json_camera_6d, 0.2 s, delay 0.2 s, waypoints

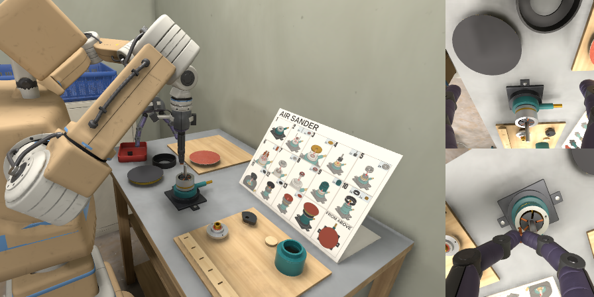R -121 26 826, -6 91 40, -11 -40 91, 0, tips 0 -6 146, 0 9 147. L -230 -32 992, 14 98 13, 83 -19 52, 126, tips 0 75 146, 0 -74 147. Base. Camera 524, 5 -91 -41
{"right": {"position": [-0.121, 0.026, 0.826], "rotation": [-0.993, -0.011, -0.121, -0.106, -0.404, 0.908], "gripper": 0.000, "thumb": [0.000, -0.006, 0.146], "index": [0.000, 0.009, 0.147]}, "left": {"position": [-0.230, -0.032, 0.992], "rotation": [-0.537, -0.032, 0.843, 0.831, -0.191, 0.523], "gripper": 0.126, "thumb": [0.000, 0.075, 0.146], "index": [0.000, -0.074, 0.147]}, "base": [0.000, 0.000, 0.000]}

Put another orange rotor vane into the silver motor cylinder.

{"right": {"position": [-0.130, 0.055, 0.864], "rotation": [-0.996, -0.022, -0.087, -0.071, -0.413, 0.908], "gripper": 0.000, "thumb": [0.000, 0.000, 0.143], "index": [0.000, 0.000, 0.143]}, "left": {"position": [-0.230, -0.033, 0.991], "rotation": [-0.537, -0.032, 0.843, 0.831, -0.191, 0.522], "gripper": 0.126, "thumb": [0.000, 0.075, 0.146], "index": [0.000, -0.074, 0.147]}, "base": [0.000, 0.000, 0.000]}
